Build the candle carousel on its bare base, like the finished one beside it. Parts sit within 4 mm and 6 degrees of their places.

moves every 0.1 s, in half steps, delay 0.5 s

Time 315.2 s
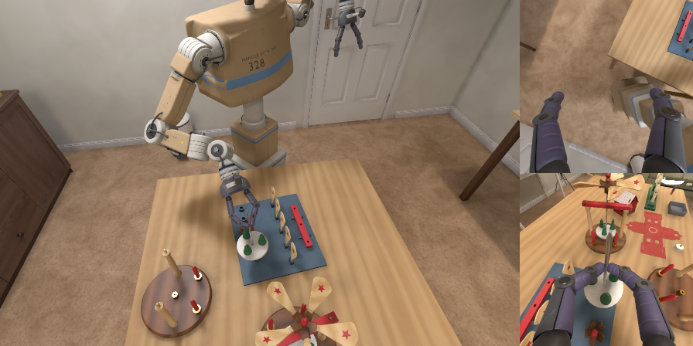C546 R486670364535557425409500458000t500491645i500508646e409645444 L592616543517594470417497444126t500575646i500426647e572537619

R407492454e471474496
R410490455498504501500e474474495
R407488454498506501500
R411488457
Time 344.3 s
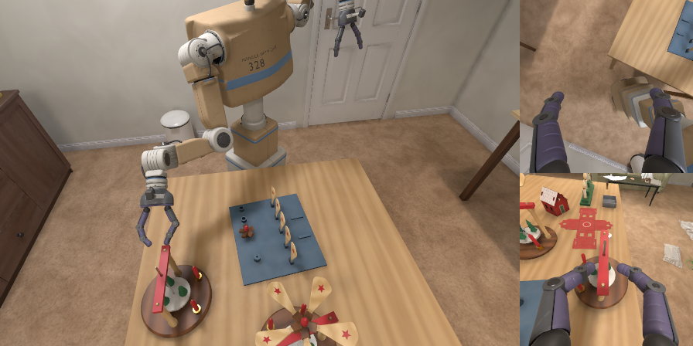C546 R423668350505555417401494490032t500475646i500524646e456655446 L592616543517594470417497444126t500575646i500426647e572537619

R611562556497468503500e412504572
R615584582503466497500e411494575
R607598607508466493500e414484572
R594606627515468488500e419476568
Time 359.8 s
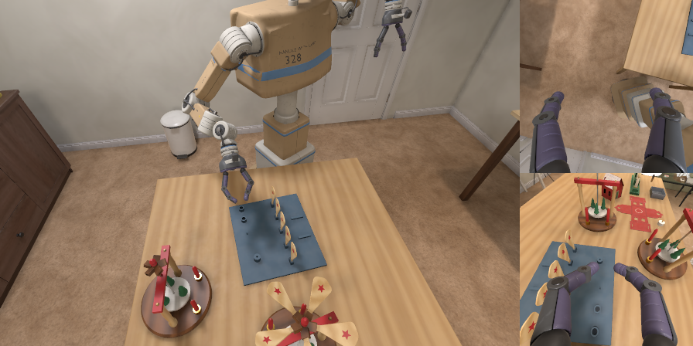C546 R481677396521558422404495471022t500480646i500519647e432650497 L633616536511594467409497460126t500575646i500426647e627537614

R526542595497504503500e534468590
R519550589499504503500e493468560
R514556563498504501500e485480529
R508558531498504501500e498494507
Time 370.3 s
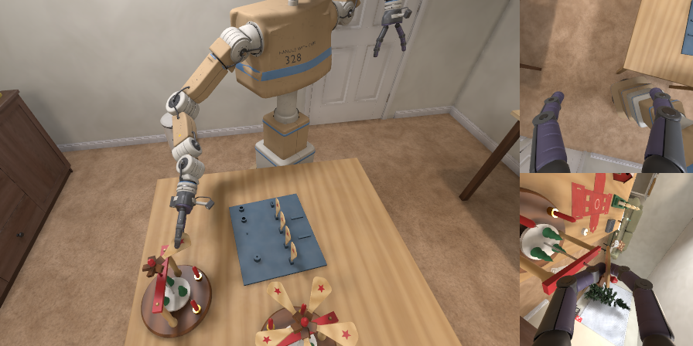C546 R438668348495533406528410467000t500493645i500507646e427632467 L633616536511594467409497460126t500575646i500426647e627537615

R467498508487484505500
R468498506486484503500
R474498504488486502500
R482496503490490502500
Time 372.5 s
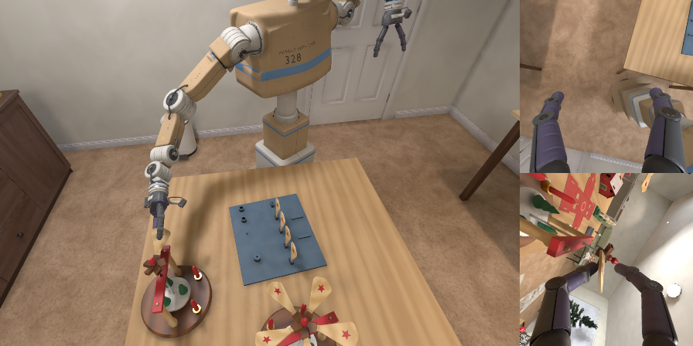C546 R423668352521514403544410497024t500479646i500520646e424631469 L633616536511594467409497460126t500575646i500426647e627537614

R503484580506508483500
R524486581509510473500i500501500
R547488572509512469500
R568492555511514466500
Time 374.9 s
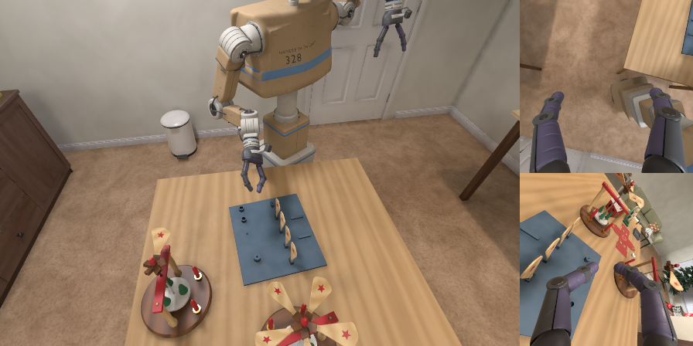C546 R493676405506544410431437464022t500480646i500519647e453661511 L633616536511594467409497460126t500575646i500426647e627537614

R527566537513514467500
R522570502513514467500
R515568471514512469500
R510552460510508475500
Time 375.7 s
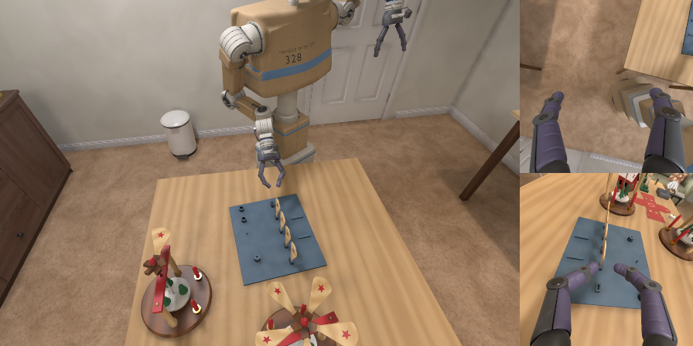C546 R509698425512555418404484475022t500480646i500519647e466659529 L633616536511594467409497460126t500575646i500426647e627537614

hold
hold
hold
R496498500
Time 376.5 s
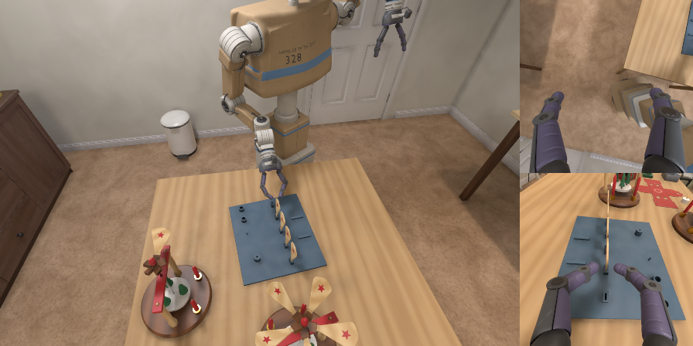C546 R510704419515557419403494478022t500480646i500519647e466662521 L633616536511594467409497460126t500575646i500426647e627537614

hold
R502506489
R504514477
R503516473
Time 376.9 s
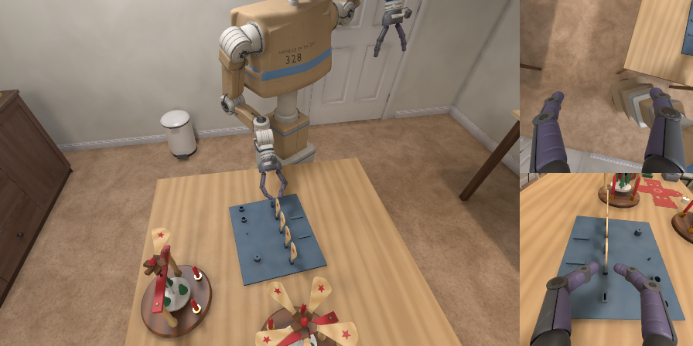C546 R510704419515557419403494478022t500480646i500519647e465662521 L633616536511594467409497460126t500575646i500426647e627537614

R501514476
R503512480
R502510484t500505500i500495500
R499508487
R499506492t500505500i500495500
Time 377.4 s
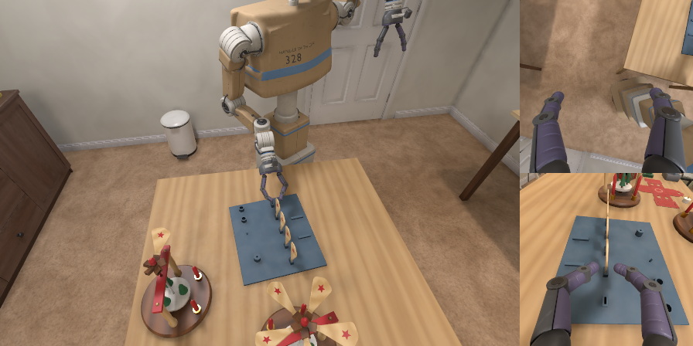C546 R510706416515557419403494478022t500480646i500519647e466663518 L633616536511594467409497460126t500575646i500426647e627537614

Rt500505500i500495500
Rt500505500i500495500
R498498501t500505500i500495500
Rt500505500i500495500
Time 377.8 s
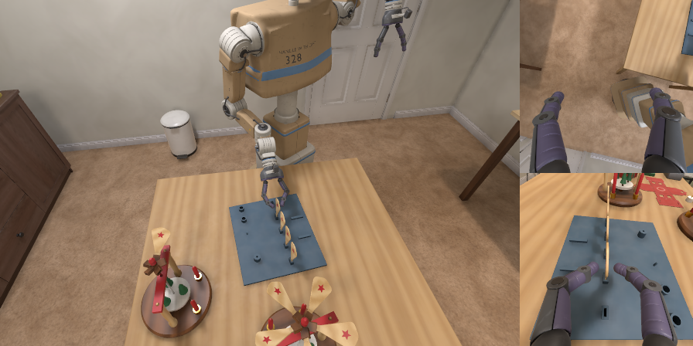C546 R511709412515557419403494478020t500481646i500518647e468664514 L633616536511594467409497460126t500575646i500426647e627537614

Rt500505500i500495500
Rt500501499i500498499
Rt500506497i500489495
Rt500512494i500481490
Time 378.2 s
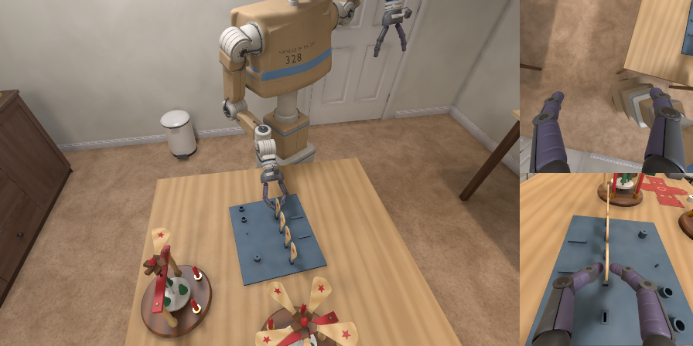C546 R511710410515557419403494478007t500488646i500512647e468664513 L633616536511594467409497460126t500575646i500426647e627537615

Rt500516492i500477487
Rt500515492
R498494501t500515492i500477488
R500480500e494500496
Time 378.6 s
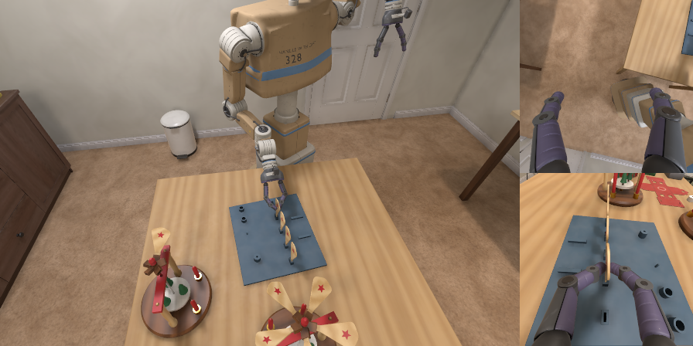C546 R511710410515557419403494478000t500492647i500509647e468664513 L633616536511594467409497460126t500575646i500426647e627537614

R498464501501500502500
R482450498500498506500
R462444495499494513500
R443446490496492523500
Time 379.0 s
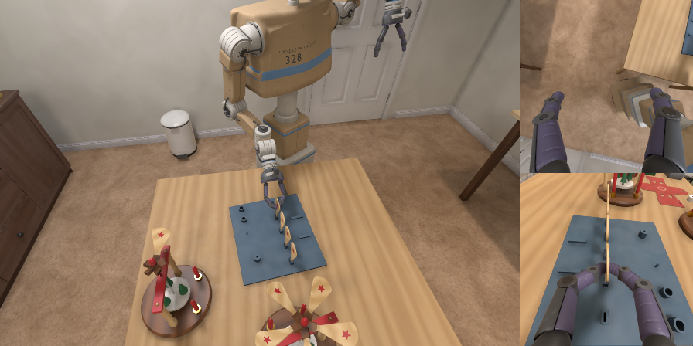C546 R511710410515557419403494478000t500493645i500507646e468664513 L633616536511594467409497460126t500575646i500426647e627537614

R430452484495490532500
R425456477497488536500
R423460472497488536500
R425462467497488536500
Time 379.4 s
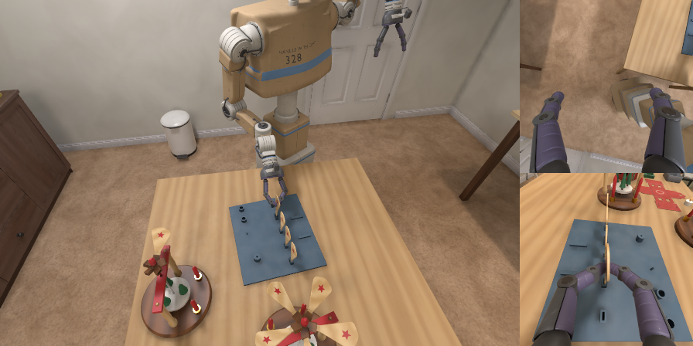C546 R510704410514558419403493477000t500493645i500507646e466664513 L633616536511594467409497460126t500575646i500426647e627537614

R427462461495488538500e446482459
R432464456495488538500
R434462450495488538500
R439464446497488536500
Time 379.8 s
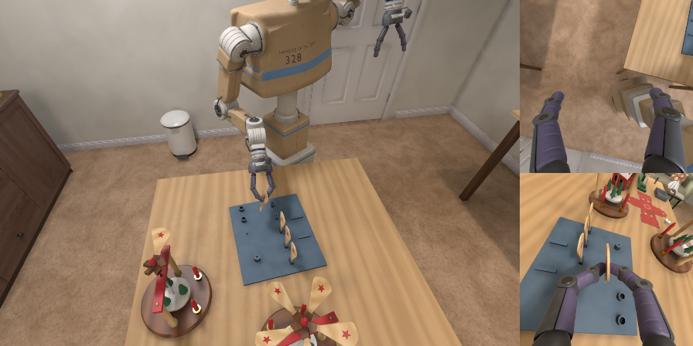C546 R497694407508558419409472471000t500493645i500507646e457662511 L633616536511594467409497460126t500575646i500426647e627537614

R444464442497488536500
R449466438497488536500e464472445
R451466433497488536500e469470441
R458468430497488536500
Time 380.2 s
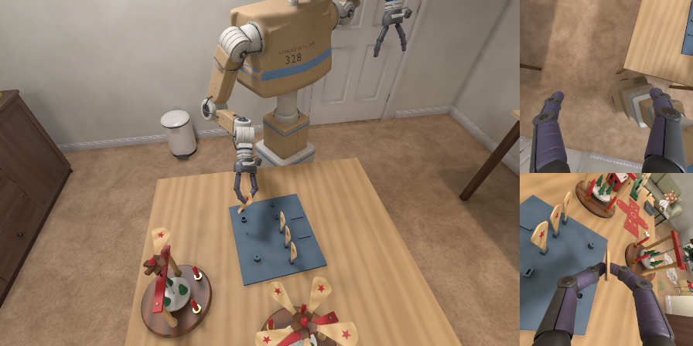C546 R481686399500557418423447464000t500493645i500507646e446658502 L633616536511594467409497460126t500575646i500426647e627537614

R462470429497488536500
R468468427497488536500
R471470423497486536500
R474472422495486536500
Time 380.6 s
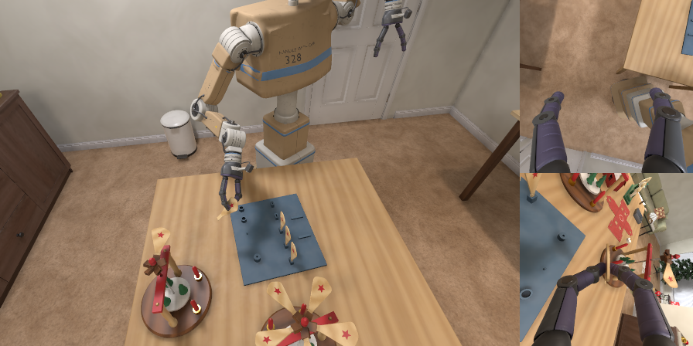C546 R469679386492554416443428459000t500493645i500507646e437653492 L633616536511594467409497460126t500575646i500426647e627537614

R474472420495488536500
R474476422497490531500e508464437
R474480426497490527500
R471488447499494515500
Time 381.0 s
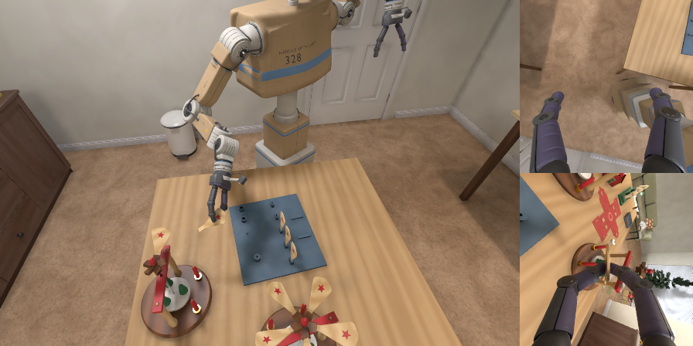C546 R460673370486549414468415457000t500493645i500507646e434647479 L633616536511594467409497460126t500575646i500426647e627537615

R471494470
R483496489500498500500
R496496500
hold
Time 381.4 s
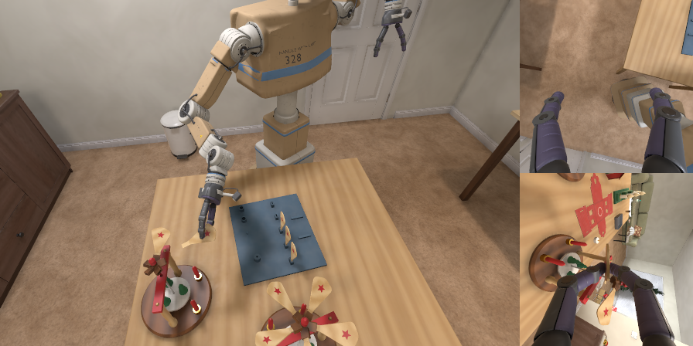C546 R455668352482542411495409458000t500493645i500507646e435640465 L633616536511594467409497460126t500575646i500426647e627537615

hold
hold
hold
hold
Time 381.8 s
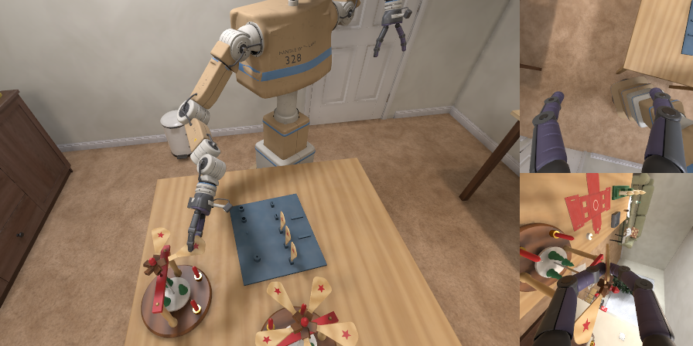C546 R449667344482541411502409458000t500493645i500507646e436637460 L633616536511594467409497460126t500575646i500426647e627537615

R502496506
hold
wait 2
R498496501498500501500
R494496500494498502500
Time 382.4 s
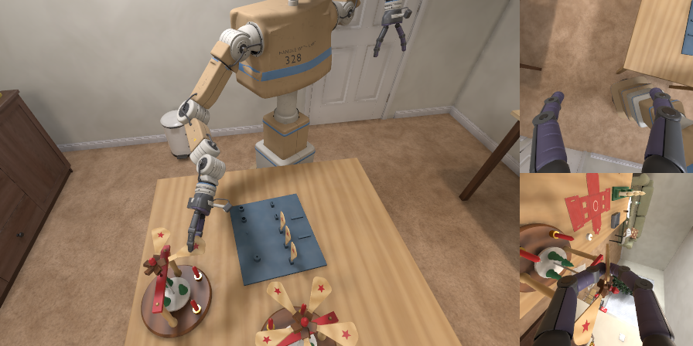C546 R449667344482541410502409458000t500493645i500507646e436637460 L633616536511594467409497460126t500575646i500426647e627537615

R491496499494496502500
R491496499
R493496498
R494496500
R494496500
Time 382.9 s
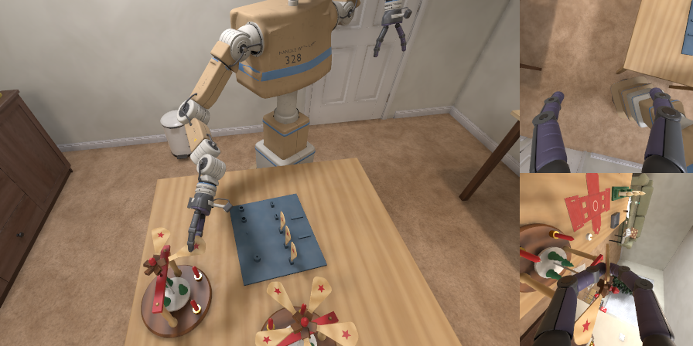C546 R449667344482540410503409459000t500493645i500507646e436637460 L633616536511594467409497460126t500575646i500426647e627537615

R491498499
R490498497
R490498497
R489498500
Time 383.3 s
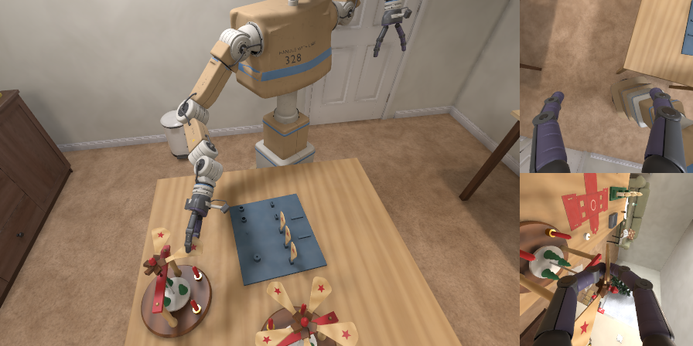C546 R447667343483538409504408461000t500493645i500507646e436637461 L633616536511594467409497460126t500575646i500426647e627537615

R489498500
R491496499
R493496498
hold
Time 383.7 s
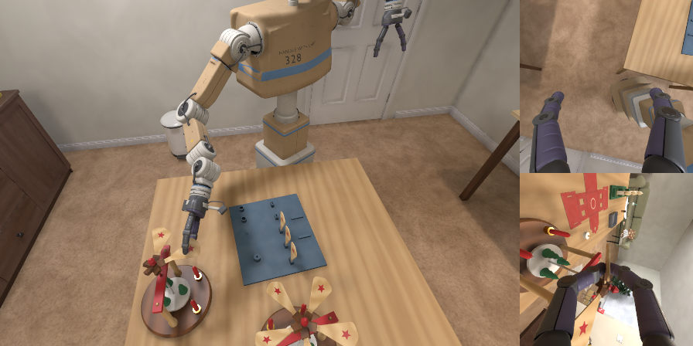C546 R446667342483538409504408461000t500493645i500507646e436637460 L633616536511594467409497460126t500575646i500426647e627537615

R499496503
hold
hold
R497496510499496503500
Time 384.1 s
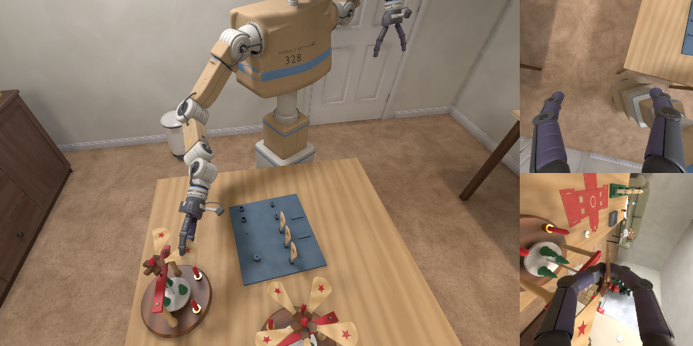C546 R443667341483538409504408461000t500493645i500507646e435636460 L633616536511594467409497460126t500575646i500426647e627537615

R491496516498492507500
R485496523497486510500
R480496527496482512500
R477496528494482513500
R474496527494482511500
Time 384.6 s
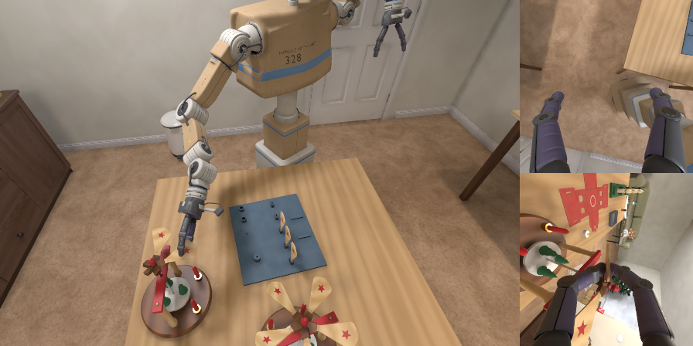C546 R443667341483538409504408461000t500493645i500507646e435636460 L633616536511594467409497460126t500575646i500426647e627537615

R474496523494480511500
R472496522492480512500
R469496518491482510500
R466498517490482508500
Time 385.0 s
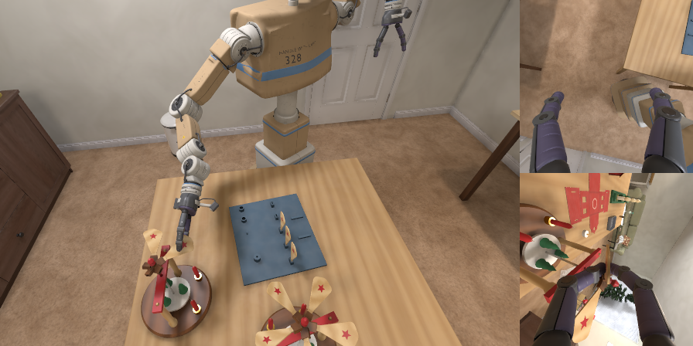C546 R440667346491535407515408464000t500493645i500507646e429634464 L633616536511594467409497460126t500575646i500426647e627537615

R466498513488482509500
R467498508488482507500
R466498507488482507500
R467498504487482505500
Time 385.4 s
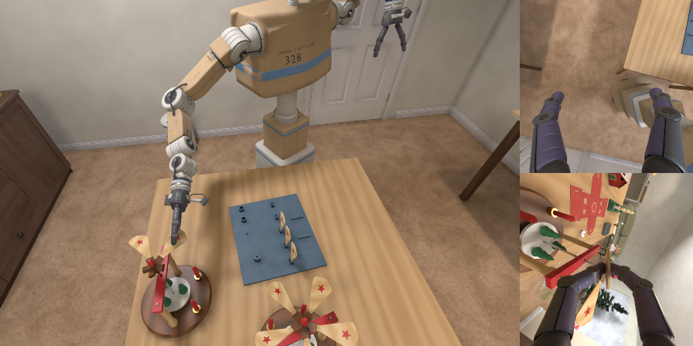C546 R434667350501530405527408471000t500493645i500507646e423630470 L633616536511594467409497460126t500575646i500426647e627537615

R471496503489486504500
R481496501492490501500
R490496502
R497496503498498501500t500511495i500482491
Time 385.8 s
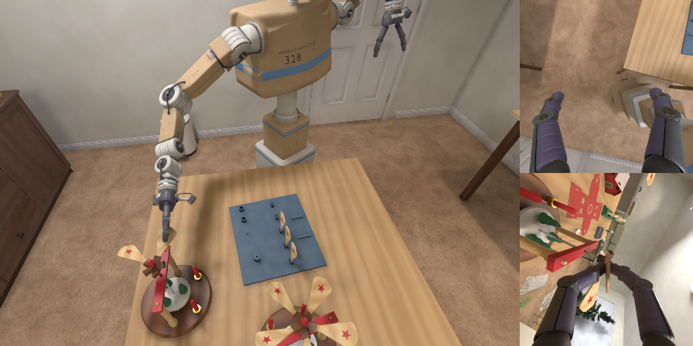C546 R428668352513523404535408483000t500493645i500507646e420628472 L633616536511594467409497460126t500575646i500426647e627537615

Rt500504498i500494497
Rt500499500i500501500
Rt500497500i500503500
Rt500495500i500504500
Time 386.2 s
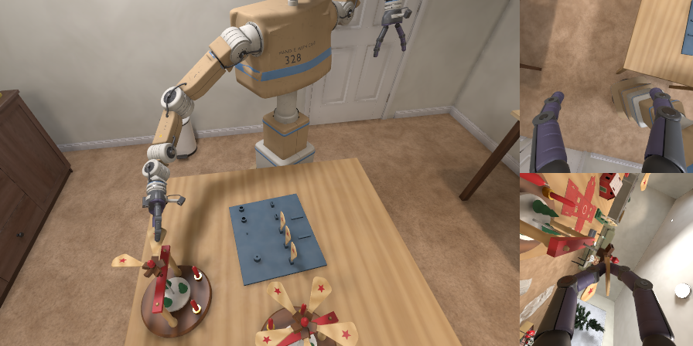C546 R422668352522517404539408493000t500493645i500507646e422629469 L633616536511594467409497460126t500575646i500426647e627537614

Rt500487500i500512500
Rt500489500i500510500
Rt500493500
hold
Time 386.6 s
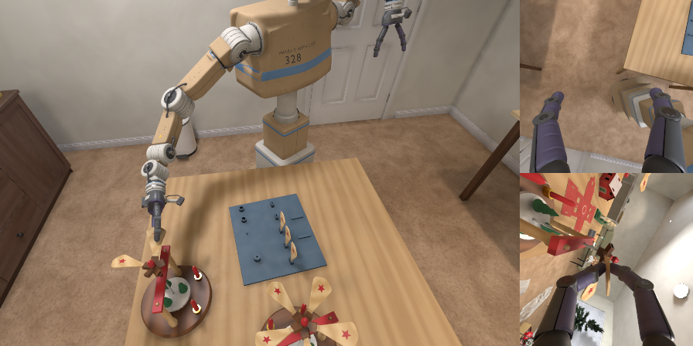C546 R422668352522516404539408494001t500492646i500509647e423629469 L633616536511594467409497460126t500575646i500426647e627537615

hold
hold
hold
R496494519t500502500i500496499
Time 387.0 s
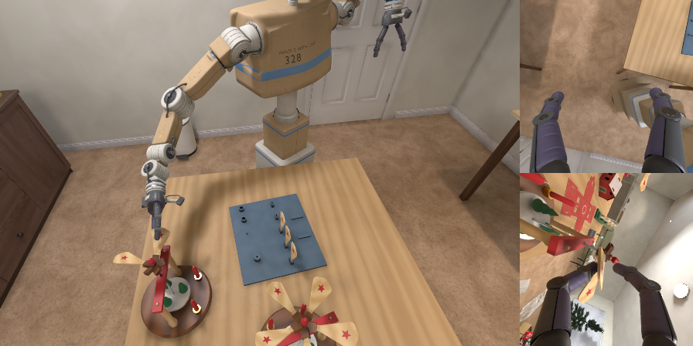C546 R422668352522516404539408493022t500480646i500519647e423629469 L633616536511594467409497460126t500575646i500426647e627537615

R493490537t500505498i500491497
R491488549t500501500i500497500
R490486553499500498500i500502501
R493486567503504492500e463476559
R500484577506508483500i500503501
R520484576508510476500
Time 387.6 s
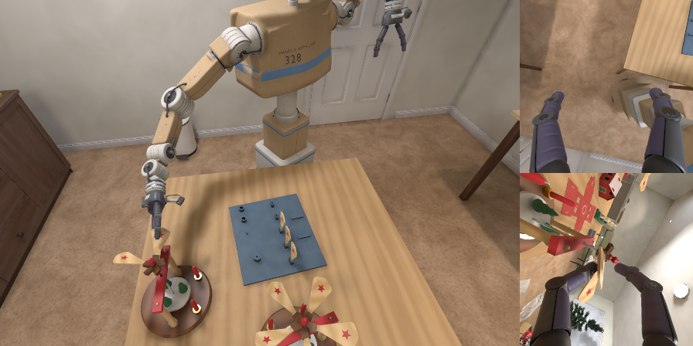C546 R422667353522516404539408493023t500480646i500520646e422629470 L633616536511594467409497460126t500575646i500426647e627537614

R546486564510512470500
R570492542511514468500e504524554
R582496524511514468500
R590500511511512468500
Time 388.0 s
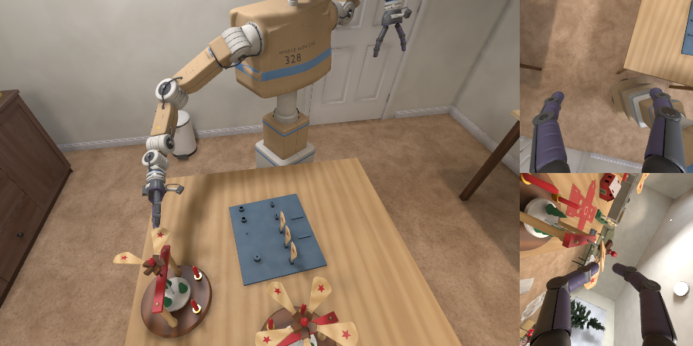C546 R420666364521517404537407491020t500481646i500517646e415625481 L633616536511594467409497460126t500575646i500426647e627537614

R592504505513514467500
R589508502512514470500
R589508504512514470500
R591510508513512467500
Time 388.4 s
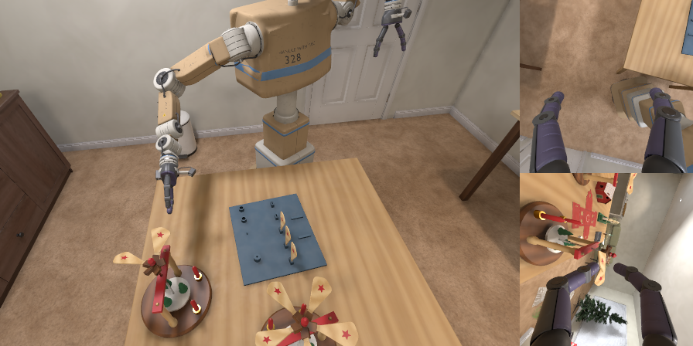C546 R428664377516521404516403481021t500481646i500519647e411625496 L633616536512594467409497460126t500575646i500426647e627537614

R589510513513512467500
R586512516513514467500
R585514521513514467500e558550495
R584516528511514468500e563550502
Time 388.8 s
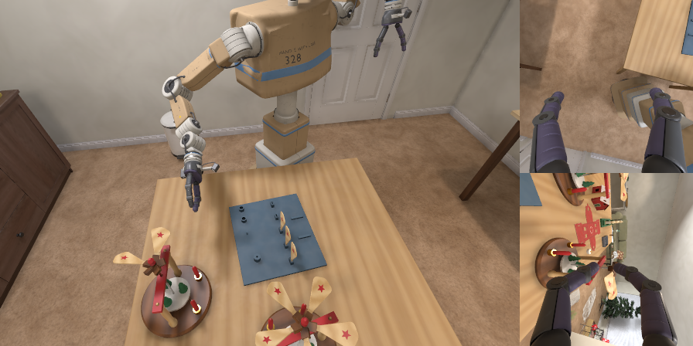C546 R447665378511526404491404473021t500481646i500519647e416634496 L633616536512594467409497460126t500575646i500426647e627537614

R578516535512514470500
R576518542513514467500
R572520547513514467500
R567522551512514470500
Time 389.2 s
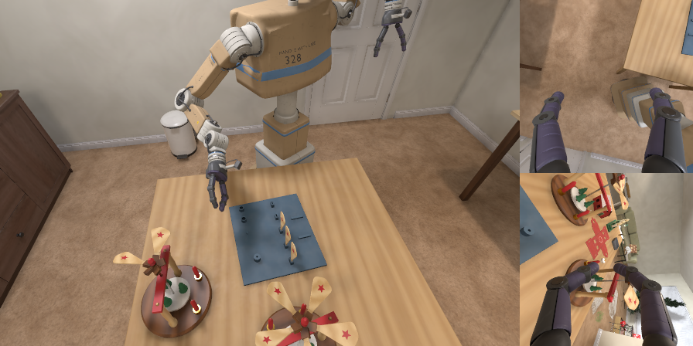C546 R466668380508533406465413466021t500481646i500519647e427645494 L633616536512594467409497460126t500575646i500426647e627537614

R562524555512514470500
R559530559513514467500
R553532559513514467500
R547538561513516467500
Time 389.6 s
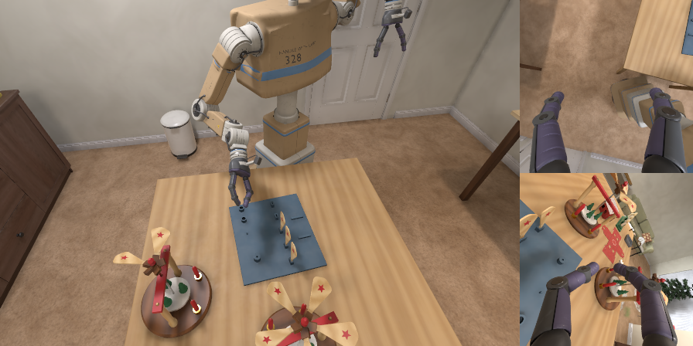C546 R483673387507540409442427464021t500481646i500519647e441656496 L633616536511594467409497460126t500575646i500426647e627537614

R546544557513516467500
R542554544514514469500e529500532
R539566524514514469500e518500513
R529568493512514470500
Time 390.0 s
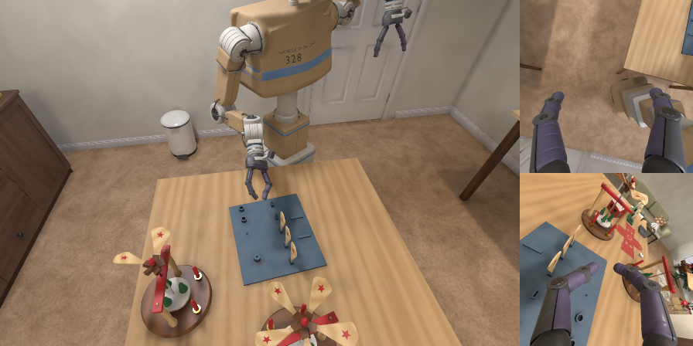C546 R497679399508547412423447464021t500481646i500519647e458663505 L633616536511594467409497460126t500575646i500426647e627537614

R522564468512514470500
R513546461508508477500
R505528468506504487500
R500512483
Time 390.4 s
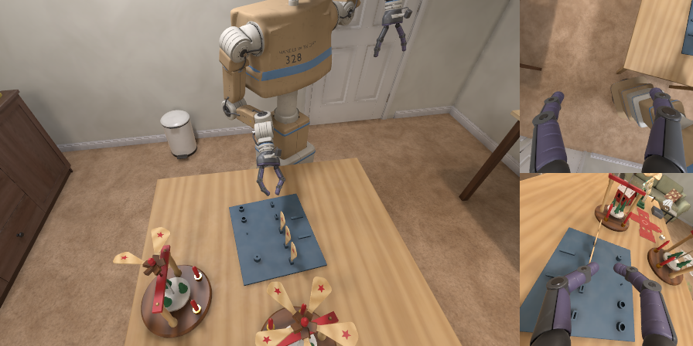C546 R508689410511553416409470470021t500481646i500519647e468664515 L633616536511594467409497460126t500575646i500426647e627537614

R498502494501500497500
hold
hold
R498498501
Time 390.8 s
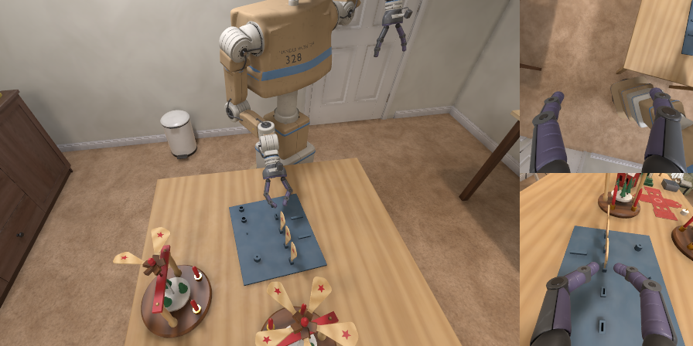C546 R513702406514557419403491477021t500481646i500519647e471665510 L633616536511594467409497460126t500575646i500426647e627537614

hold
R497500499
hold
R496498500
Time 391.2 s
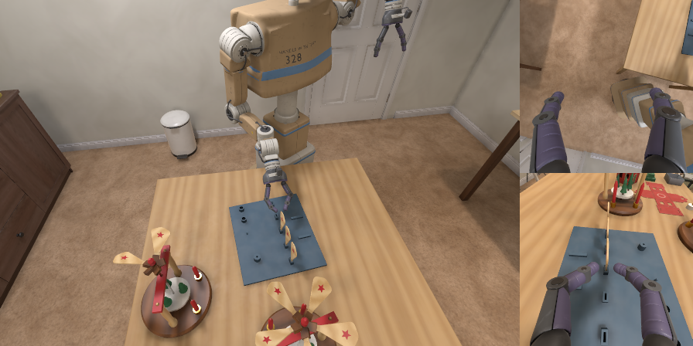C546 R514704403515557419403494478021t500481646i500519647e471665508 L633616536511594467409497460126t500575646i500426647e627537615

hold
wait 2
R502506489
R504514477
R504518473
